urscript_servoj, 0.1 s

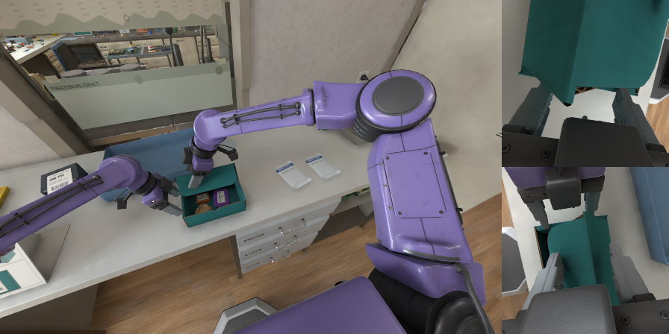R joints 129 18 56 95 -32 -52 -23, 517 39 185, 16 43 -89, 98 1 18, 54. L joints 93 48 83 102 -52 -79 -16, 507 114 83, 0 -38 -92, -100 -3 1, 70. Torso joints 782. Base. Camera 123 -26 598, 65 -22 -72, -32 -95 0
servoj([2.2477, 0.3184, 0.9787, 1.6585, -0.5650, -0.9117, -0.4081]) # right
rq_move(108) # right
servoj([1.6240, 0.8444, 1.4463, 1.7752, -0.9114, -1.3820, -0.2812]) # left
rq_move(65) # left
set_torso([0.782])
set_base([0.000, 0.000, 0.0000])

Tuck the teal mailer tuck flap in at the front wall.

servoj([2.3404, 0.2903, 0.8677, 1.8459, -0.7942, -0.6396, -0.3235]) # right
servoj([1.6178, 0.8399, 1.4410, 1.7723, -0.9283, -1.3744, -0.2830]) # left
